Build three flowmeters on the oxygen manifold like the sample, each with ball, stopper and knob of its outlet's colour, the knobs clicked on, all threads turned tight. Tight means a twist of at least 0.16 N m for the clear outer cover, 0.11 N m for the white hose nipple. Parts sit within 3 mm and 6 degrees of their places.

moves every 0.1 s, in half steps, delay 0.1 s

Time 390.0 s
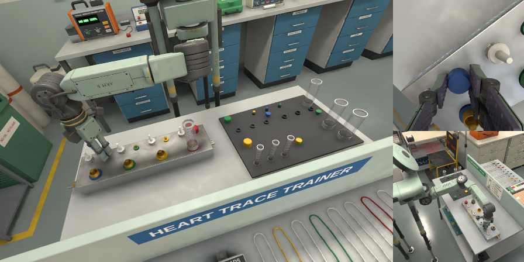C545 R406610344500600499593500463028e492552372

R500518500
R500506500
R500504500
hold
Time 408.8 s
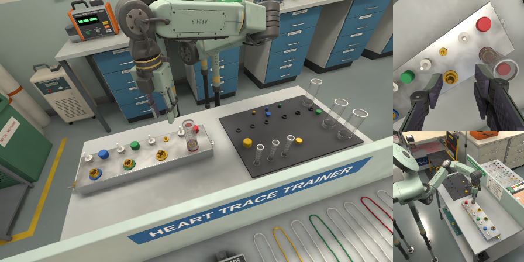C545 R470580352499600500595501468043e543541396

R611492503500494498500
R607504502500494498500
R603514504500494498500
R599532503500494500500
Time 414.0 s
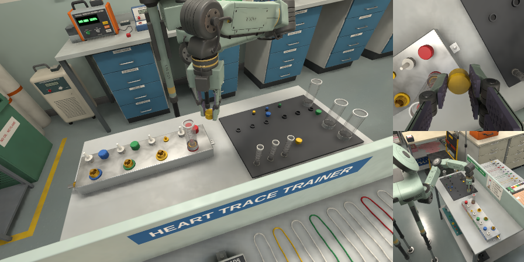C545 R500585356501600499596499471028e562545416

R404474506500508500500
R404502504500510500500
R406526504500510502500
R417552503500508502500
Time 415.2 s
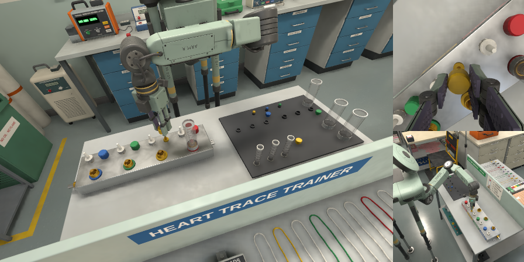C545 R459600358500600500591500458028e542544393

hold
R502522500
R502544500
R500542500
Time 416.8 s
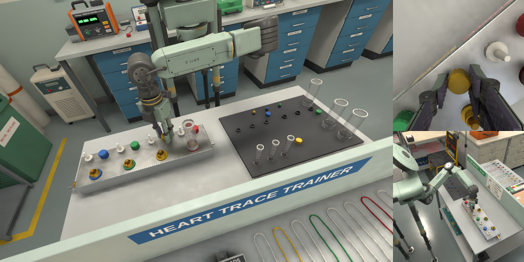C545 R459610358500600499591499458028e543549392

R502540500
hold
R502530500
R502514500
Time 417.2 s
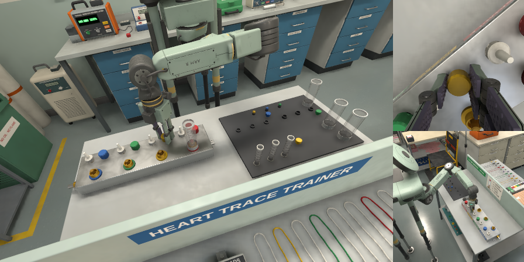C545 R459611358500600499591500458028e543550392

R502498500
R502494500
hold
R500492500
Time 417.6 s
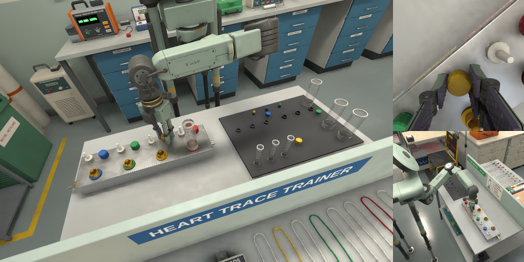C545 R459611358500600500591500458028e543550392

hold
hold
R502494500
hold
hold
R502494500500500500511
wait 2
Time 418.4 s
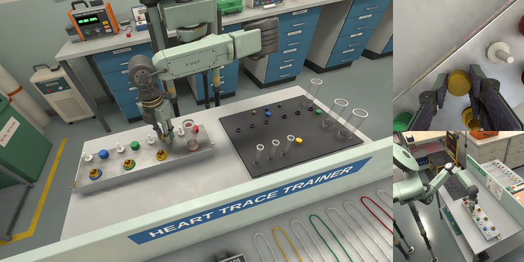C545 R459611358500600500591500458030e543550392

R500502500
hold
hold
hold
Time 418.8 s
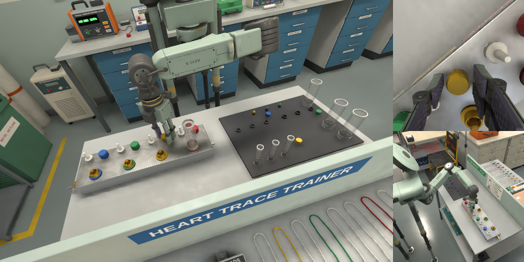C545 R459611358500600500591500458039e543549392

R500486500
R504466499
R513438496500496500500
R521416493500494500500
R528402490500492500500e504454529
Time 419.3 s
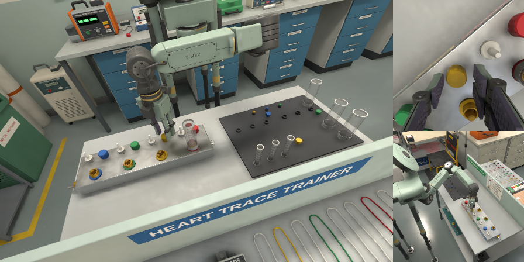C545 R460606358500600500591500458039e543547394

R534398489500490500493
R545406487500488498500
R555422482502486498500
R573454475502480500500
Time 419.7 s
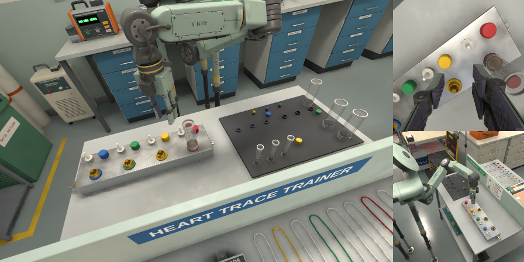C545 R467583356500600499594500466035e545538400

R587484471500476500500
R602504467500474500500
R604514465500472498500e539510538
R609522462500470498500e535512536
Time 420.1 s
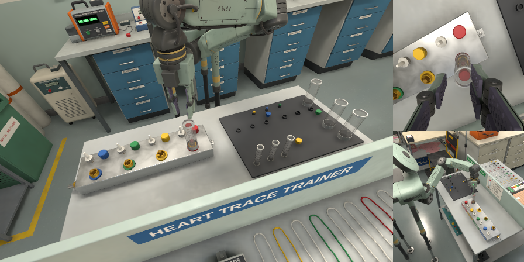C545 R485577350499600500598501481032e551538407

R607526464500470498500e531514533
R604530465498472500500
R604534465498472500500
R602536467500472498500
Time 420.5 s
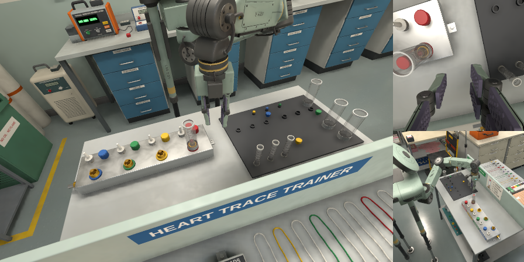C545 R507582342500600500600500502032e559542414

R600538467500472498500
R594540470500474498500
R579540474498480500500
R551536482498486500500
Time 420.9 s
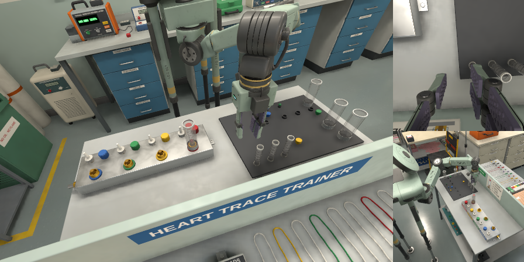C545 R528590336500600501598500522032e563547417

R526528492
R510514498
R502504498
hold
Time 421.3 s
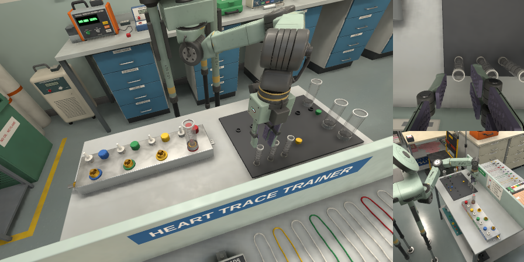C545 R536596333500600500596500528032e564550418

R498500500
R498500500500498500500
hold
R500512500
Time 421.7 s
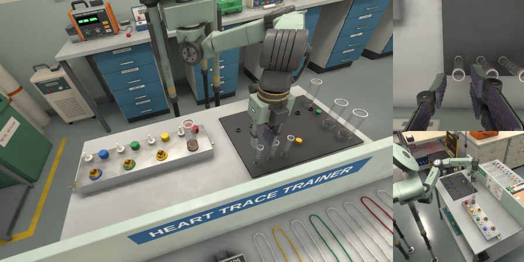C545 R535596333500600500596500528032e564550418

R500532500
R500546500
R500546500
R500536502
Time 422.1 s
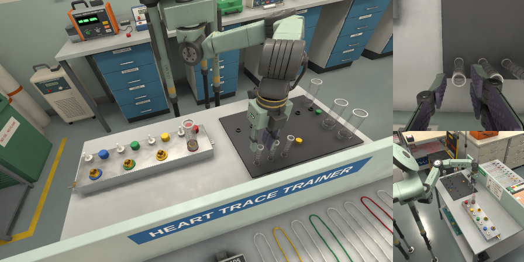C545 R535602333500600500596500529032e565553418

R500524500
R500512500
hold
hold
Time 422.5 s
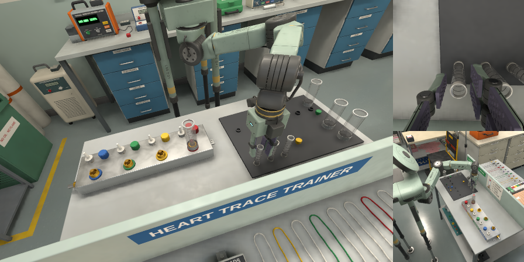C545 R535607333500600500596500529032e566556418

R500500500500500500482
hold
hold
hold
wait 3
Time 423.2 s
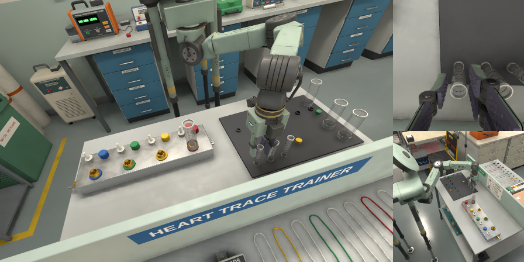C545 R535607333500600500596500529025e566556418

hold
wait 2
R500500500500500500495
hold
hold
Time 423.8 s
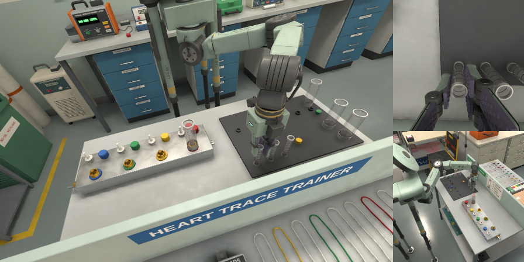C545 R535607333500600500596500529018e566556418

hold
hold
R500486500
R500470500
R496444499
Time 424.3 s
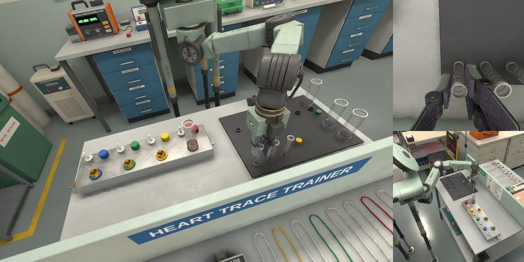C545 R535605333500600500596500529017e566555418

R492428501
R474426498
R450440496
R424464494
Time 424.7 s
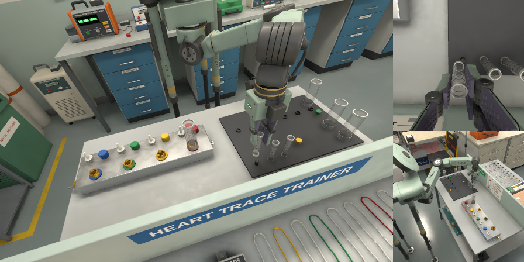C545 R532592333500600500596500529017e563549417

R404484495e469476467
R394494494
R390496493
R392498494
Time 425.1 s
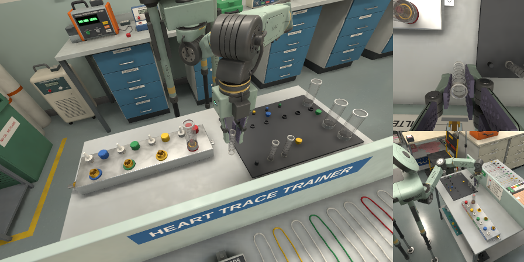C545 R511588332500600500596500529017e557544410

R391498496
R389496495
R392496494
R392496494
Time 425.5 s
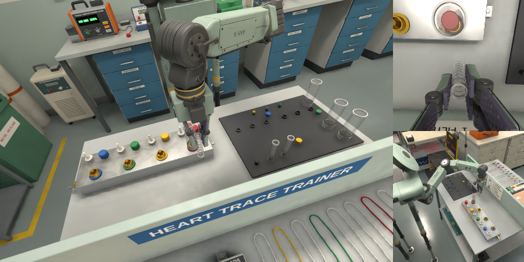C545 R489587331500600500596500529017e547542400

R392498494
R390498493
R392496494e427488459
R394496494
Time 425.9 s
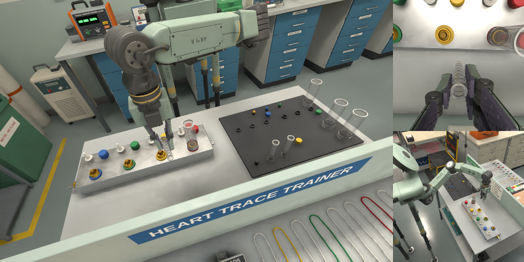C545 R466587329500600500596500529017e534540390

R391496495
R389498495
R392496494
R394496494
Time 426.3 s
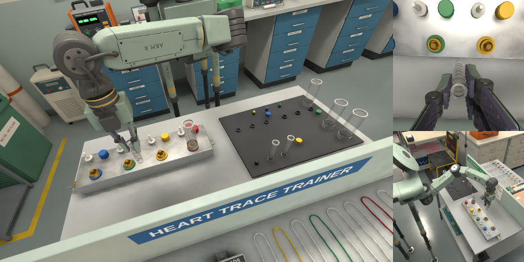C545 R443586328500600500596500529017e517539382

R392496494
R390498493
R392498494
R406504496
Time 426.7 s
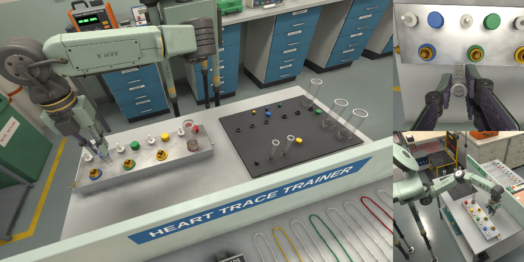C545 R420585327500600501596500529017e496540376

R422508496
R446512496
R470512497
R488508498
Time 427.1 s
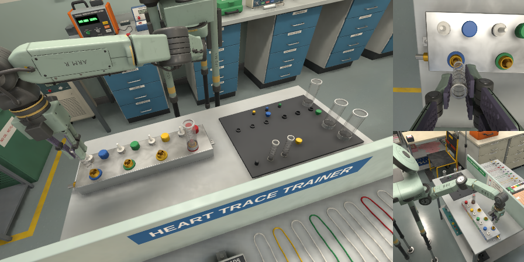C545 R405587326500600500596500529017e479543375

hold
hold
hold
R502514500
R502526500500498500500
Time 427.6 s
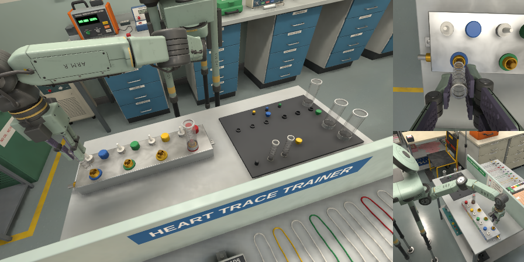C545 R404588326500600500596500529017e478544375

R502528498500486500500
R500520498500470500500
R500512500500462500500
R500510502500462500500
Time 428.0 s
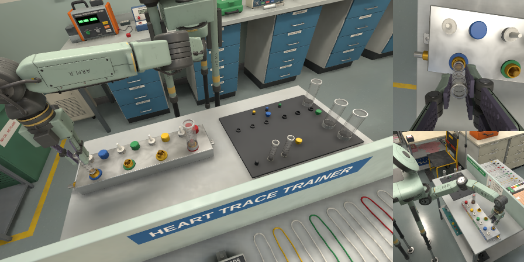C545 R404593326500600500591500542017e480545375

R500506500500462500500
R500506500500462500500
R500504500500462500500
R500506500500462500500e497492504
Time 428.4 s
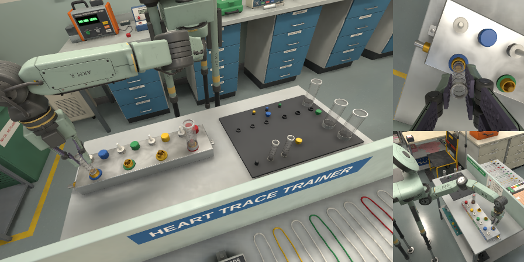C545 R404594326500600500578500562017e480545375

R500506500500462500500
R500508500500464500500
R500504500500476500500
hold
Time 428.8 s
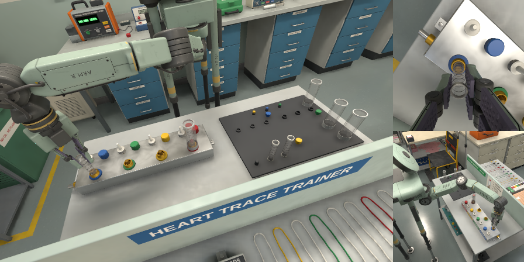C545 R404596326500600500556500583017e480544375

hold
R500500500500500500511
hold
hold
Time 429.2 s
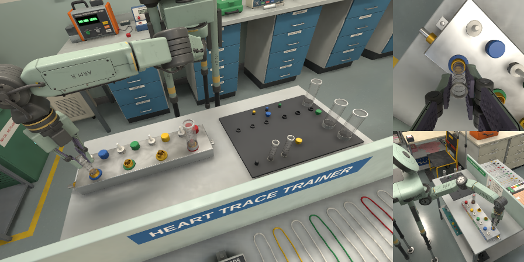C545 R404596326500600500555500584019e480544375

hold
hold
hold
R500486500
R502470500
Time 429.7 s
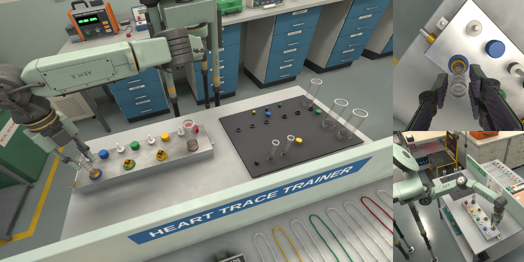C545 R404596326500600500555500584029e480544375

R506444501
R514430502
R534432503
R558450505500498500504
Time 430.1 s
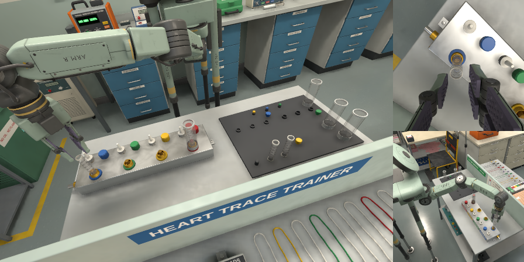C545 R406584326500600500555500584029e479540377

R584472505500496500500e579490500
R600490505500496500500e599500501
R608502506502496500500
R612502509502494498500
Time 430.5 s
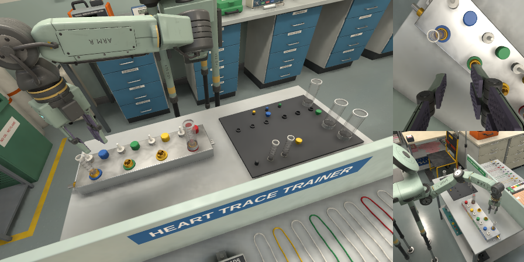C545 R424579327500600499553501585033e494537378

R610502509e597514515
R610502509500496500500e597520517
R610504507502496500500
R610502507502494498500
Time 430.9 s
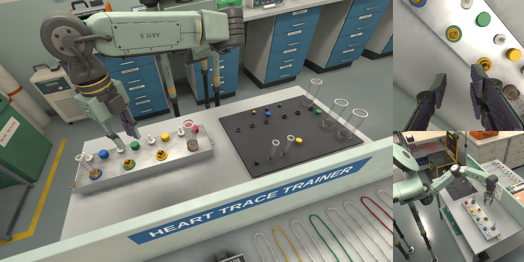C545 R445579329500600499550501586033e516539382

R610502509
R608502508500496500500
R608502508500494500500
R608502508
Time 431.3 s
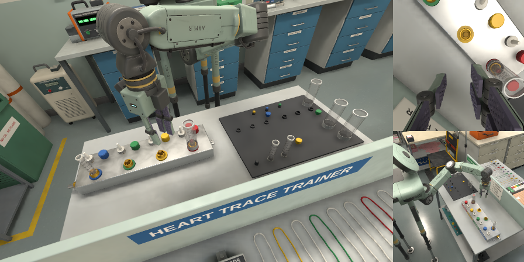C545 R468579331500600499547501588033e533540390

R610506507502496498500
R608510506502496498500
R610516509500494498500
R606518508500496500500
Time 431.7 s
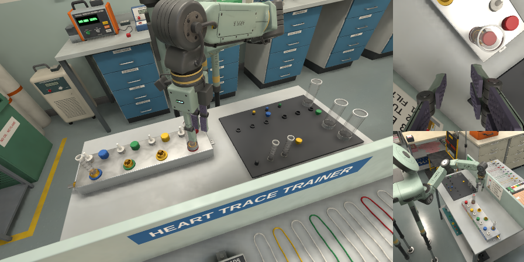C545 R494581332500600500544500590033e547542400

R604522508500496500500e547506552
R606524508500496498500e541504551
R606522508500494498500e537510548
R608522508e536518544
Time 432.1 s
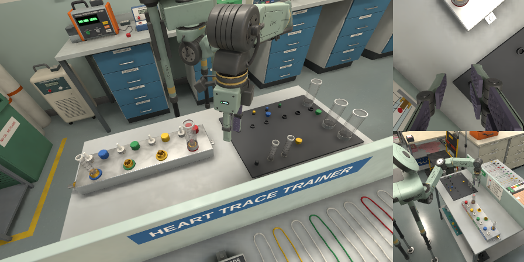C545 R516585334500600500541500591033e557544410

R608524508500496500500e532518541
R606526508500496500500
R592528506500496500500
R576530506500496498500
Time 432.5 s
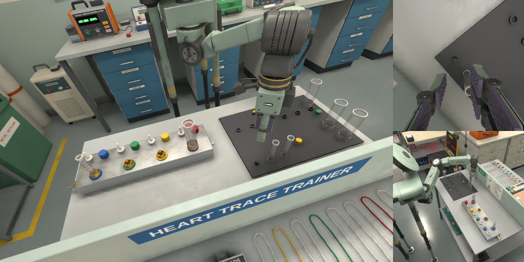C545 R538591336499600500538501592033e565548419

R550528504
R526522502
R510512500
hold
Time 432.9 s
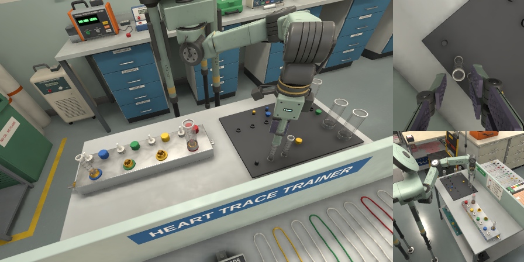C545 R548596337500600500537500593033e567552423

R498500500
hold
R500504500
R500522500
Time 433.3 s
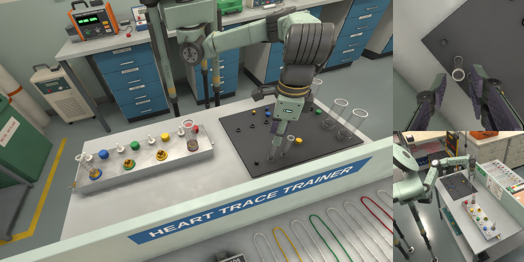C545 R547596337500600500537500593033e568552423

R500540498
R500548498
R500542500
R500530502
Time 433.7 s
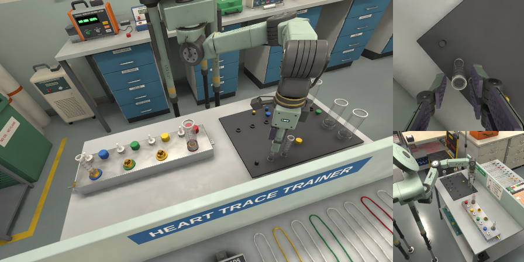C545 R548604336500600500537500593033e569555423

R500516500
R500508500
hold
hold
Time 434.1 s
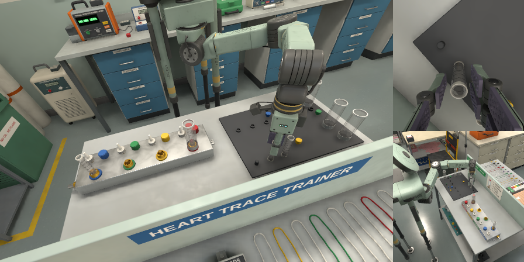C545 R548607336500600500537500593033e569558424

R500500500500500500482
hold
hold
hold
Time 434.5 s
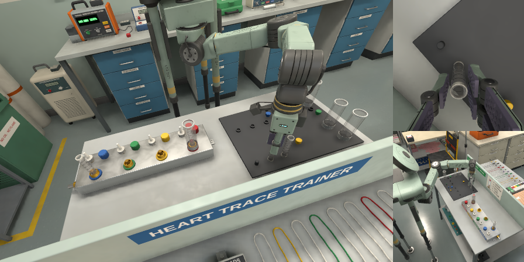C545 R548607336500600500537500593022e569558424

hold
hold
R500500500500500500495
hold
hold
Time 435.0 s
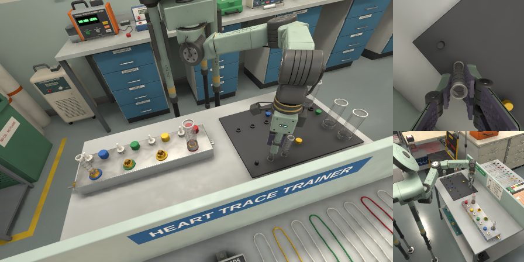C545 R548607336500600500537500593017e569558424

hold
hold
R500484500
R500464500
R496438499
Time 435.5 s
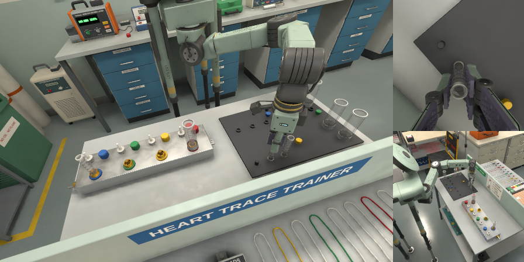C545 R548605336500600500537500593017e569557424

R488420500
R466420499
R441434499
R415456497
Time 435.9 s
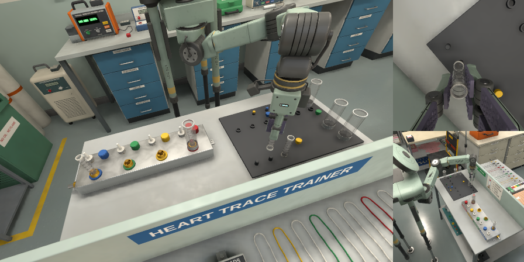C545 R543590336501600500537500593017e566550422

R395472496
R385480497
R387482497
R387482497
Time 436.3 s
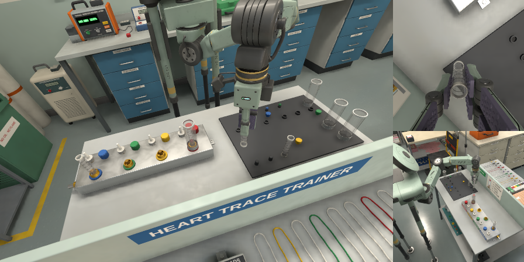C545 R521584336501600500537500593017e561544415

R383482496
R383484496
R385488497500500502500
R383496496
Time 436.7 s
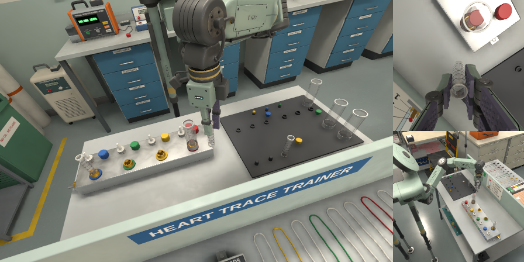C545 R497580335501600500537500593017e552540406

R385502497
R387506497
R385510497
R381512496e430516441
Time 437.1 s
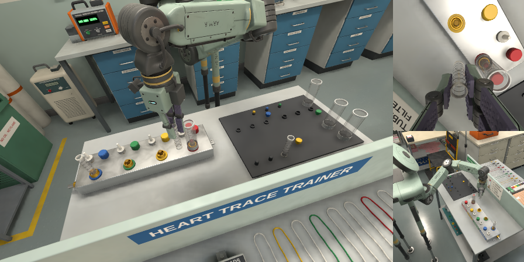C545 R473581334501600500537500593017e540538396

R381510496e426520442
R387512497
R389510497
R397514496
